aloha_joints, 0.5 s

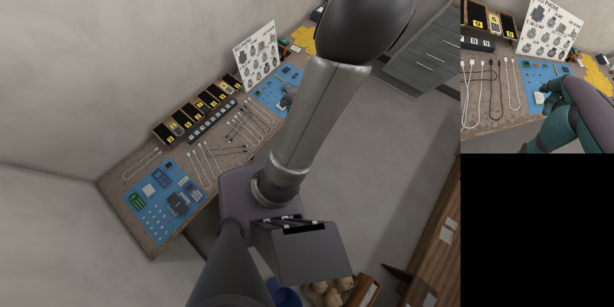R joints 20 26 -20 124 -87 -29 59, 433 -185 289, 0 0 -100, 100 0 0, 80, tips 15 -12 123, 17 106 124, 4 59 108, -12 60 112, -25 74 109. Torso joints 864. Base. Camera -3 146 924, 36 -5 -93, -13 -99 0
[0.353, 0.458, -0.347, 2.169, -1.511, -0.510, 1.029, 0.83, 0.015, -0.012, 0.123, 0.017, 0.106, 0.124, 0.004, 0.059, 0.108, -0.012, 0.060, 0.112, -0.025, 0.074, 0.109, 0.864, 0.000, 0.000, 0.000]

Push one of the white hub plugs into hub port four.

[0.353, 0.458, -0.347, 2.169, -1.511, -0.510, 1.029, 0.75, 0.015, -0.012, 0.123, 0.016, 0.106, 0.124, 0.006, 0.044, 0.074, -0.010, 0.039, 0.069, -0.021, 0.039, 0.061, 0.864, 0.000, 0.000, 0.000]
